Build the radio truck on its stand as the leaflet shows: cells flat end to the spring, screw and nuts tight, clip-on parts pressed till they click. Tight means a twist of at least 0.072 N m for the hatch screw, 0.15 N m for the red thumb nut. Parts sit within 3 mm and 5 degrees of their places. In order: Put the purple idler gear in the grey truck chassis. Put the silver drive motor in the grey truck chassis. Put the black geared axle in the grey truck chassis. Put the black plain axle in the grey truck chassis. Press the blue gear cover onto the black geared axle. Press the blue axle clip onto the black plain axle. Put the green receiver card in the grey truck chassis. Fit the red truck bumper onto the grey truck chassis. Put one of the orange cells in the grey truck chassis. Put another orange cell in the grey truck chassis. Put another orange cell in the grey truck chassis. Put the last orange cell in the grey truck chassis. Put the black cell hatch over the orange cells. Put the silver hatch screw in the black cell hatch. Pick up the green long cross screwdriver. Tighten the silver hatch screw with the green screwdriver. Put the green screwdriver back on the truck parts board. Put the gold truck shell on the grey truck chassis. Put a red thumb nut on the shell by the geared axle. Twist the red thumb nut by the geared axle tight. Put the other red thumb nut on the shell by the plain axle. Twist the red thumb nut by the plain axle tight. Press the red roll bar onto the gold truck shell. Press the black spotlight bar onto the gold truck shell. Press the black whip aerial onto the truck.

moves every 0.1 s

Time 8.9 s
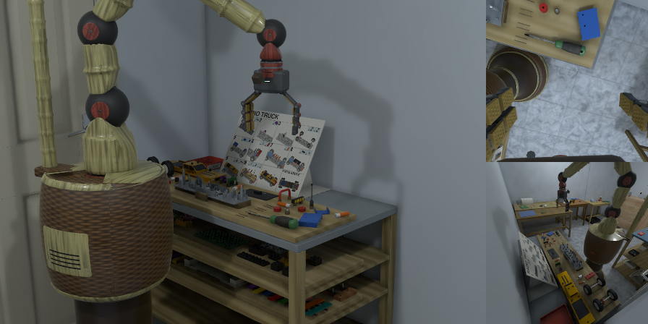C514 R520597710500600500588500453132e429478724

R498498500500500500460
R497501505500497500460
R494504513500492500460
R490509525500484500500
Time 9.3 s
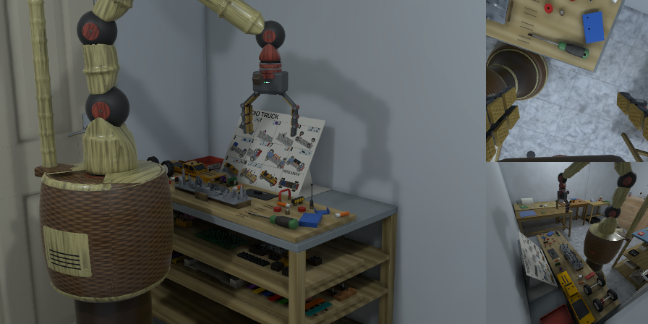C514 R519598714500600500592500460124e428478725

R486513537501477500460
R484517545501472501460
R483518548500470501460
R483519548500469501460
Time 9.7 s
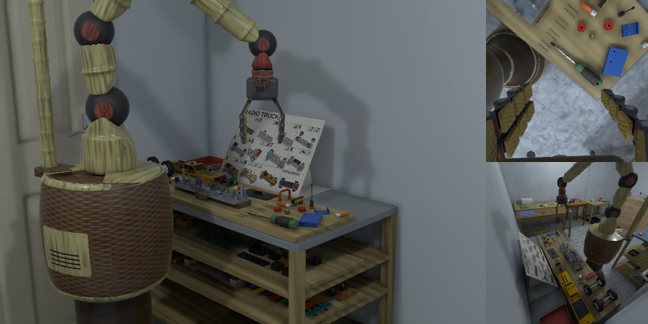C514 R513606733499600499600501499088e427478729

R482519548501469501460
R483519548501469501460
R483519548501469501460
R483519549501470501500
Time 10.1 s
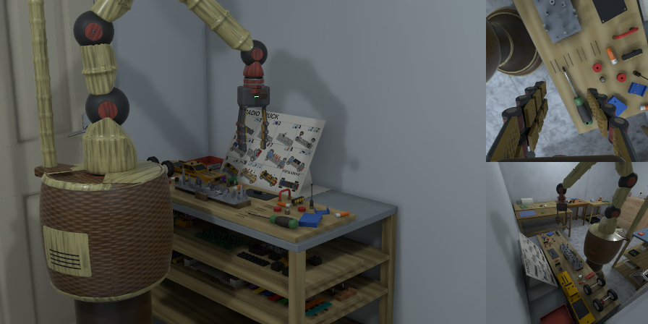C514 R507614753498600498591503542052e428480735

R483519549501470501500
R482519549501469501500
R483519548501469501500
R483519548501469501500
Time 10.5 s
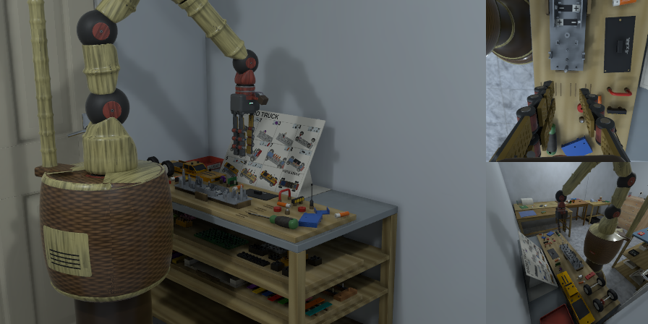C514 R500623773498600496564505577035e431482742

R483519549501469501500
R484519549501469500500
R483519549501469500500
R483519549501469500500
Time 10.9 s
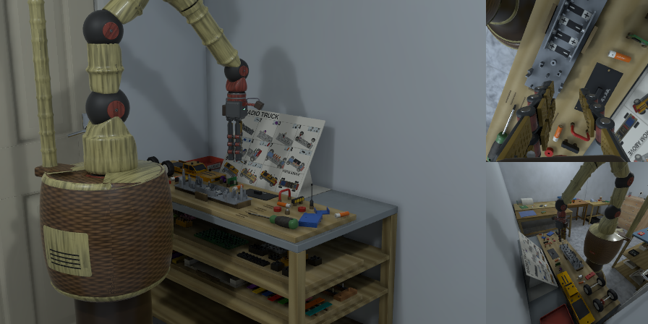C514 R494631791499600495530506595035e434486753

R484518549501470501500
R484519549501470501500
R484519549500469500500
R483519548500469500500
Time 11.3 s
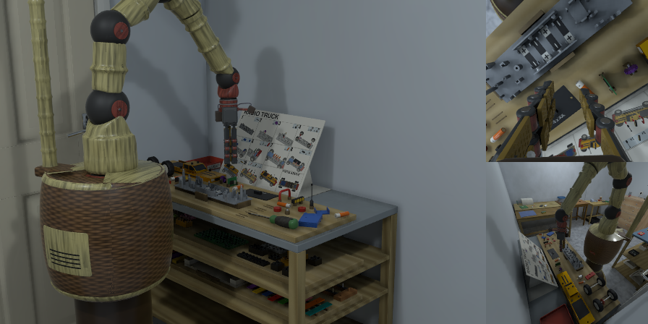C514 R487640814501600493481507598035e437492766

R484519549501469500500
R485519548501470500500
R485520547501470500500
R487518540501474500500
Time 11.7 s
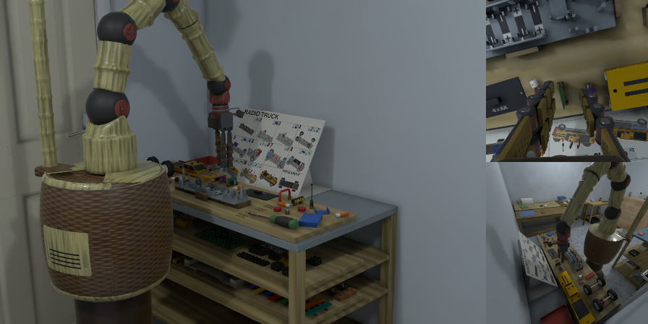C514 R481647832504600493446508584035e437500780

R490515530501481500500
R495509517501489500500
R498503506
hold
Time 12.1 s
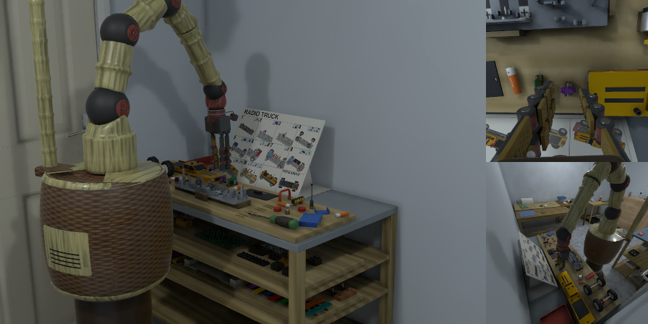C514 R478652841505600494431508572035e436504787

hold
R501499499
hold
hold
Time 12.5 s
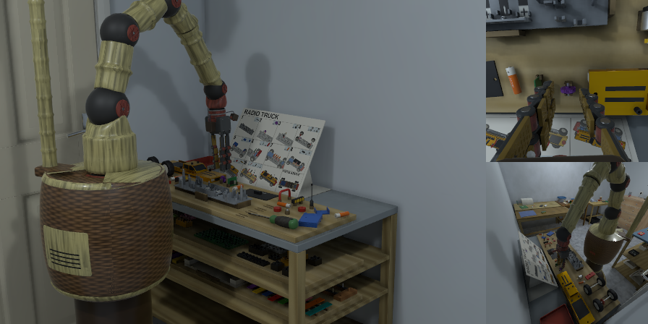C514 R478653841505600495431507572035e437504787

R501498499
R501497498
hold
hold
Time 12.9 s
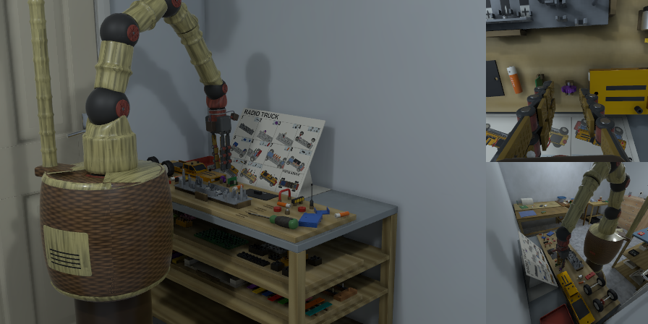C514 R479652841505600495432507573035e437504786

hold
R499507499
R499515499501499500500
R498520499
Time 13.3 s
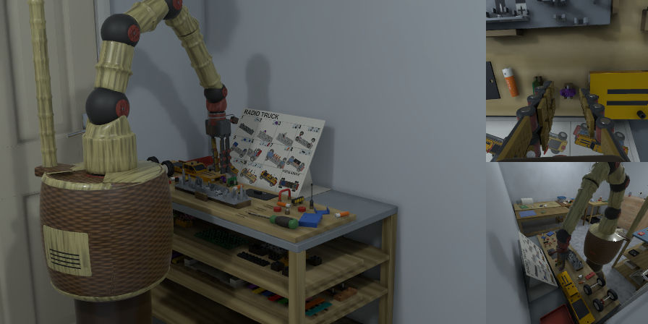C514 R478656841505600495431507572035e438505788

R499517499
R500515498
R501512498
R500507498
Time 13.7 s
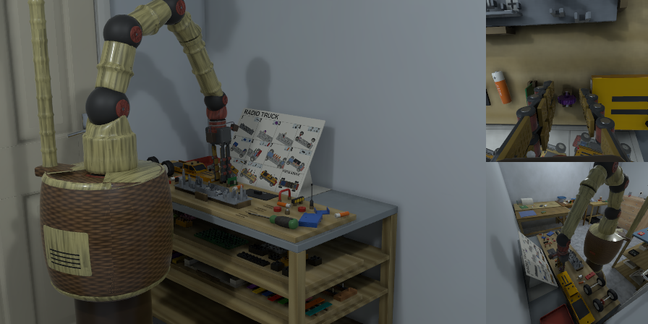C514 R478663840505600495431507572035e440509790

hold
hold
R500498499501500500465
hold
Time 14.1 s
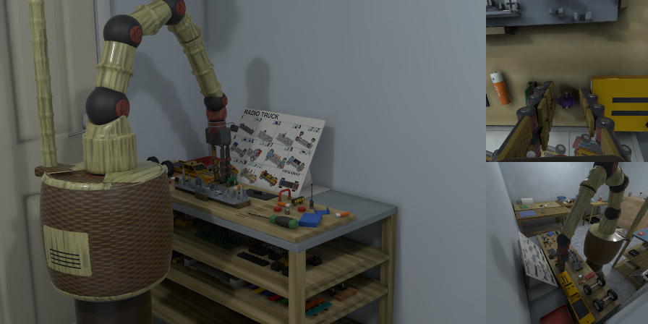C514 R478663840505600496431506572035e440510791

hold
hold
hold
hold
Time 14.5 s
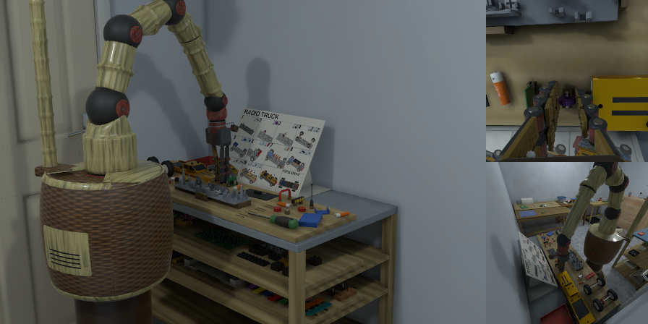C514 R478663840505600496431506572022e440510790

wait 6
R499498499
hold
hold
R499498499
hold
R499497499
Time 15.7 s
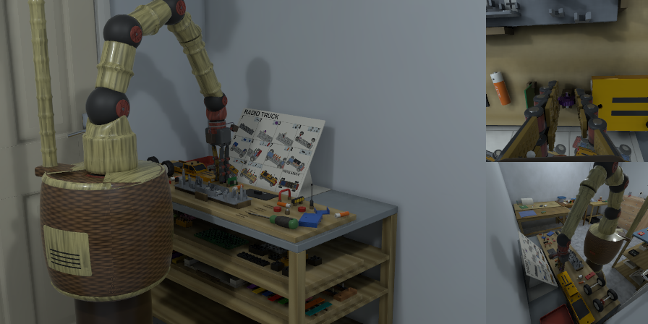C514 R478663840505600496431506572022e439510790

R499491499
R498483498
R494474493499500501500
R489470487497500502500
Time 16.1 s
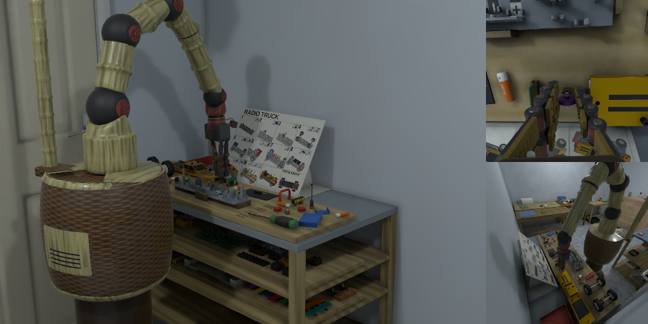C514 R477658839505600496431506572022e437506787

R479476477495500504500
R470485468493500507500
R466493463492500508500
R467497465492501508500
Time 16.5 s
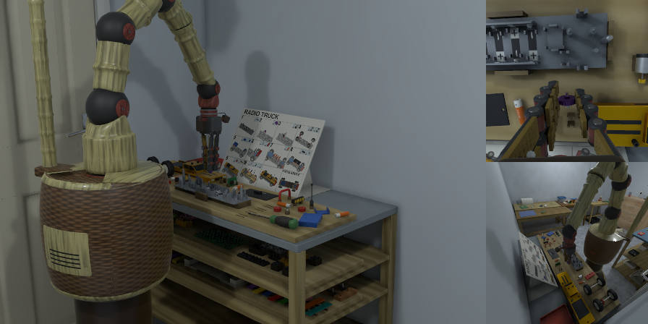C514 R466651828497599488430507572022e433499782

R473502471494500506500
R482503480496500504500
R491503489497500503500
hold
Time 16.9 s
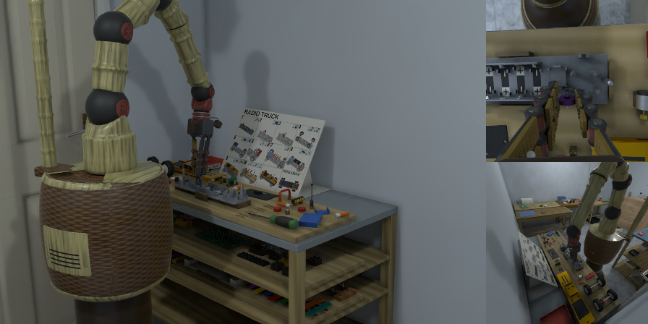C514 R458652820491598482430507571022e432498781

hold
R500498499
R500499499
R500503499501500500500
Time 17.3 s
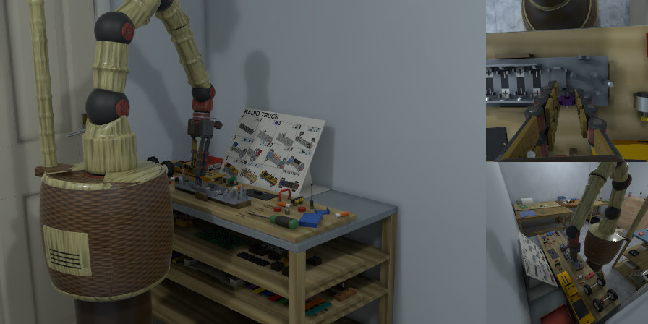C514 R458652820490598481430507571022e432499781

R500508499
R500509499
R501508499
R501508499
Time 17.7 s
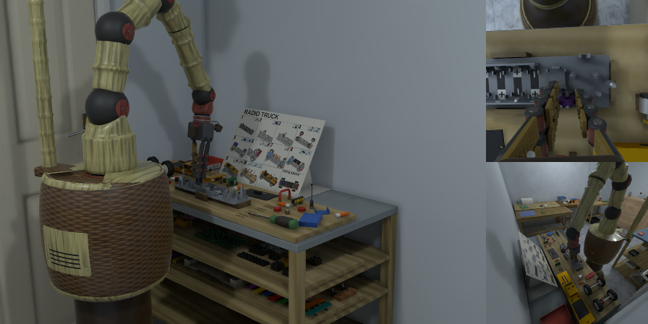C514 R458655820490598481430507571022e433501783

R502501501502500499500
R500500499506500494500
R498502497510500489500
R497503496510500489500
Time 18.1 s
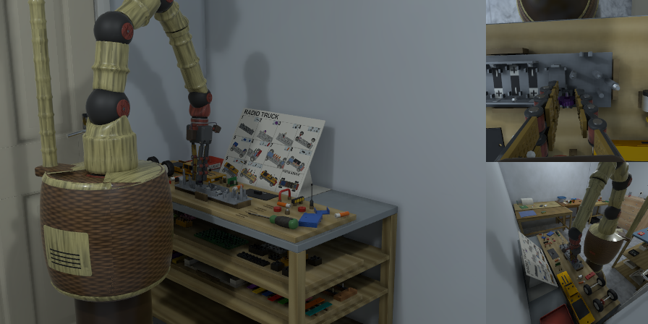C514 R458657820498599488431507572022e430499780

R497503497508500492500
hold
hold
hold
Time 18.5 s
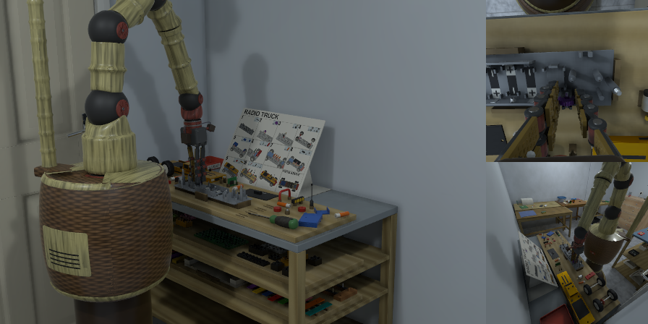C514 R458658819505600495431507572022e428498778

hold
hold
R500499498500500500510
R500499498500500500506
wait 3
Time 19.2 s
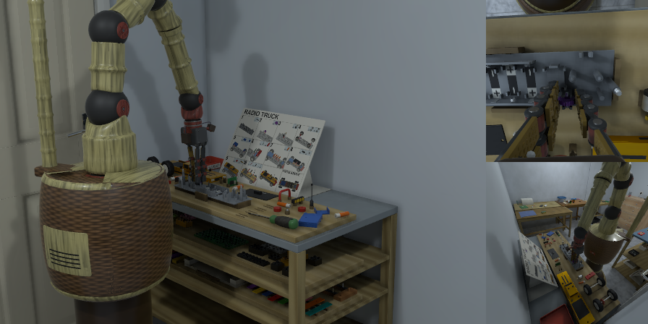C514 R458658819505600495431507572022e428498778

hold
hold
R500499499
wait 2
R500491499
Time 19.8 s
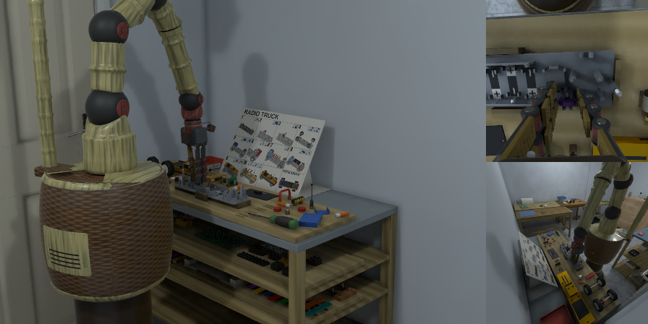C514 R458658819505600495431507572028e428498778

R500481500
R499471501501502500500
R498467502501506500516
R494471507500516501500
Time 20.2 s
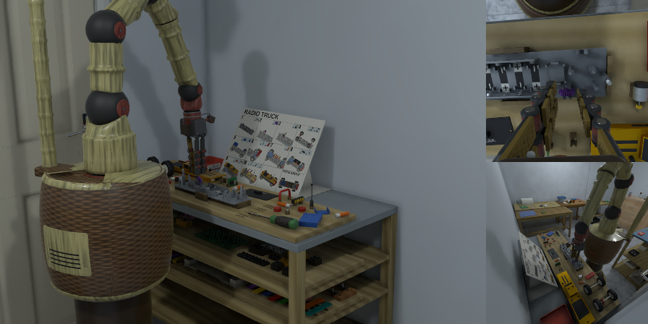C514 R457649820505600496434506575028e424492772

R490479514500527501500
R487490519501533501500
R487497519501534501500
R487501518502534501500
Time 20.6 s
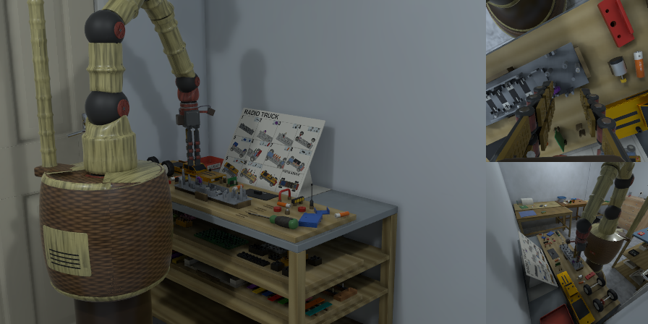C514 R452644827502600495471505595041e421491773

R487501517502534500500
R487501518502534500500
R487501518502534500500
R487502518502534500500
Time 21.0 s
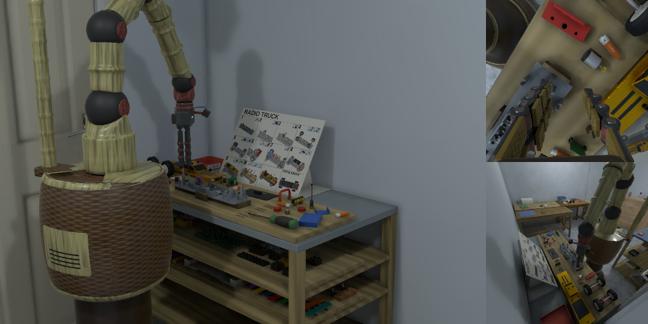C514 R447645834500600497513503599044e420493777

R487502518502534500500
R487506517502534500500
R488511516502532499500
R491517512502524499500
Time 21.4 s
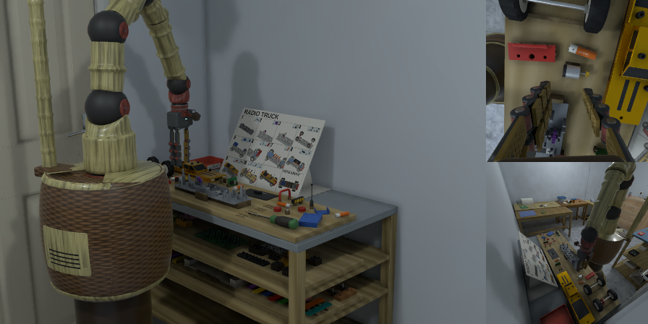C514 R441648843500600499562501578044e418496782

R495519506501514500500
R499513502501506500500
R500504499501502500500
hold
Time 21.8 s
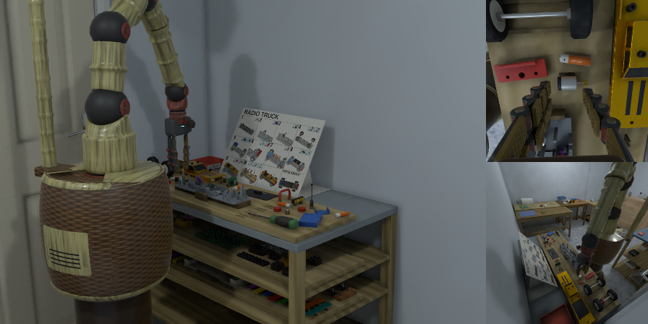C514 R440654845501600500572500569044e419499786

hold
hold
hold
R501499500
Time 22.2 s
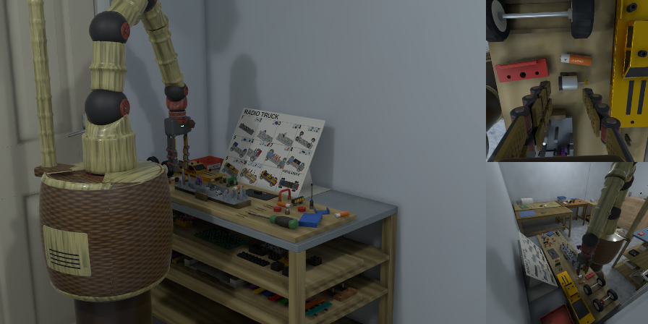C514 R440654844501600500572500569044e419499786

hold
hold
hold
R501504499
R501510499
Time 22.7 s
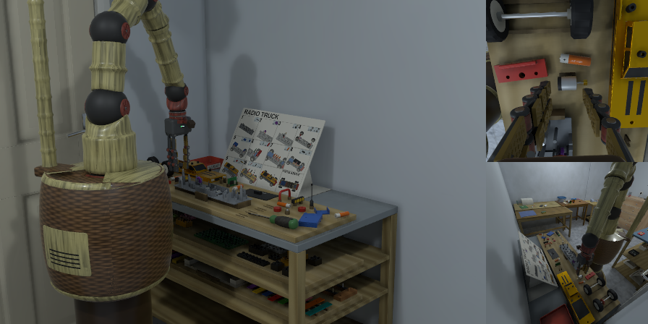C514 R440654845501600500572499569044e419500787

R501515499
R500515500
R500512499
R500509499
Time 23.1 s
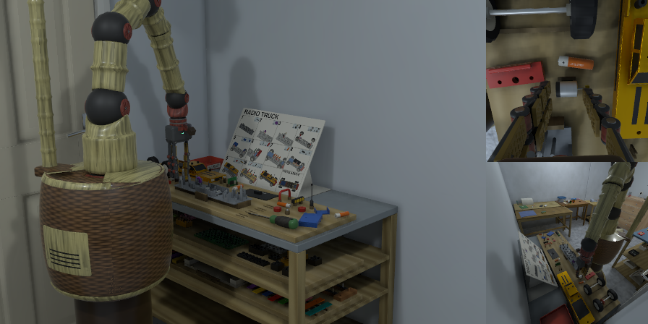C514 R440660845500600500572500569044e420504790

hold
R500501498
hold
R500499499500501500460
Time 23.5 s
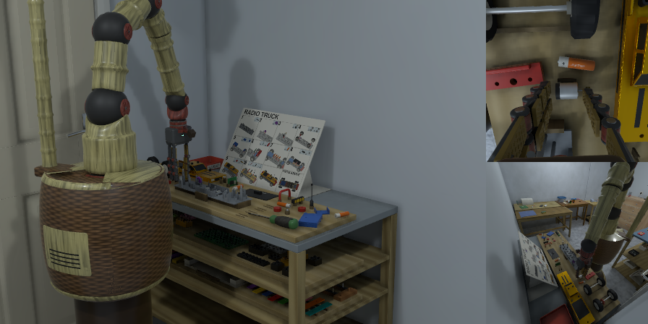C514 R440662845501600500572500569044e421505791

R501499499500501500460
R501498499500500500460
hold
R500498498
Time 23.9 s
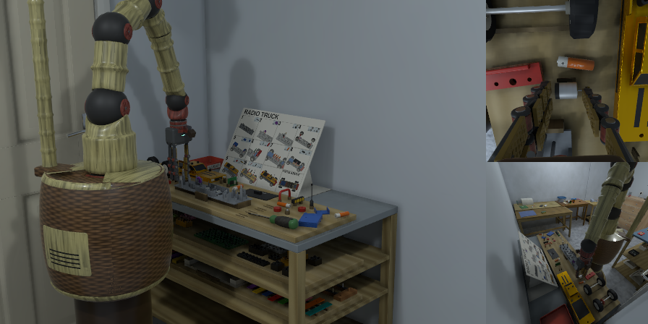C514 R440662845501600500573500569040e421505791

R500499498500500500460
hold
hold
hold
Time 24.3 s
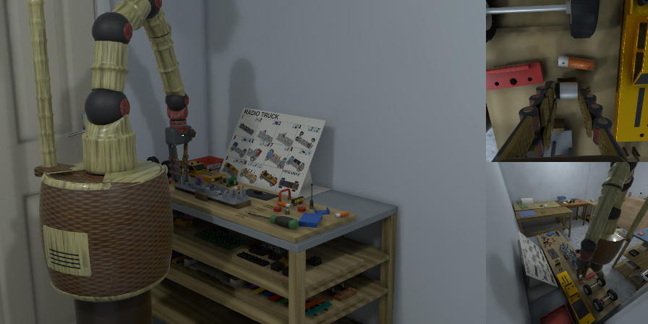C514 R440662845501600500573500569030e421505791

hold
hold
hold
R500491499
R500482499
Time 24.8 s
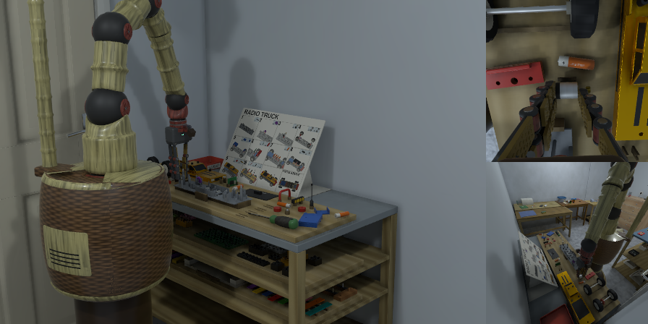C514 R440661845501600500573500569030e420504791

R501469497
R503462493501500500500
R509458484
R514462473501500499500
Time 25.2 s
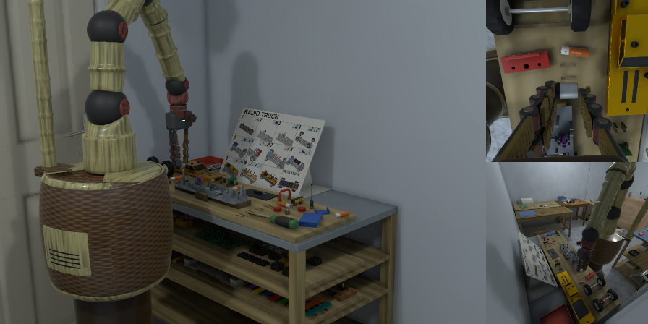C514 R442646841501600501572498569030e418495781

R518472463501500498500
R521483458501500497500
R522493455501500497500
R523499455502500497500
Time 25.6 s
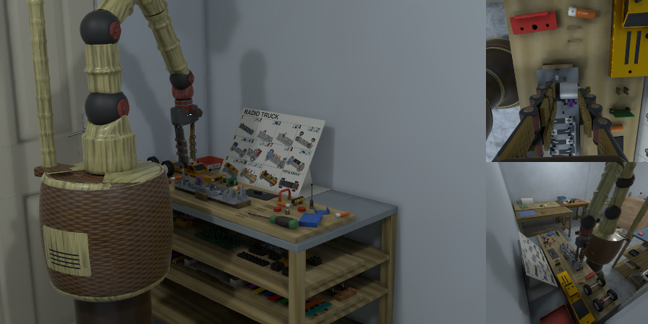C514 R450640824504600504572494569030e418488766

R521509457
R518518463501500498500
R512523476
R506522488500500498500
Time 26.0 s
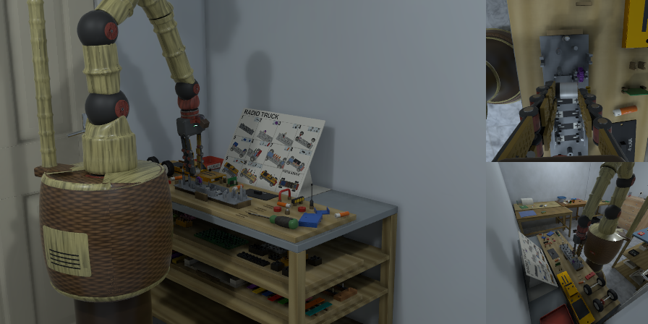C514 R457646812506600506572491569030e421488762

R501513495
hold
R500498499
hold
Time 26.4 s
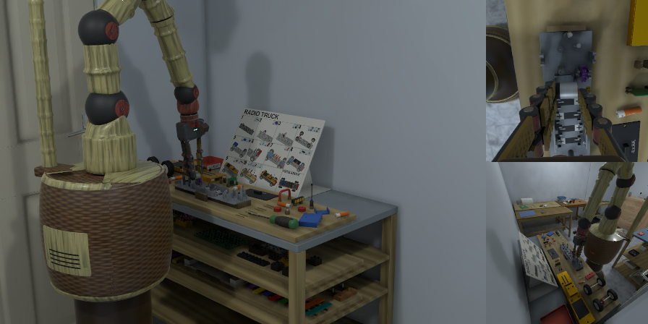C514 R457650811508600506572490569030e422490763

R500500499
R500505499
R500509500
R501509500
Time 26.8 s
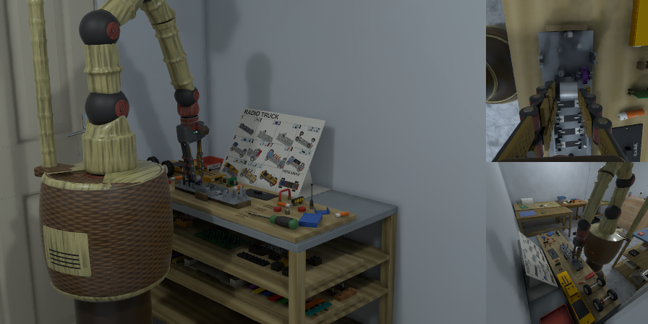C514 R457652811507600506572491569030e424491765

R500506499
R499503498
R498500497500499500500
R500500498498499502500
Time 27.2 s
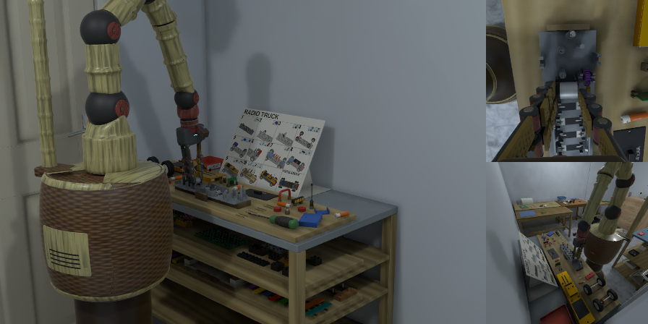C514 R457654810507600506571491569030e424493766

R501501499495500505500
R502504501495500505500
R502505501497500504500
hold
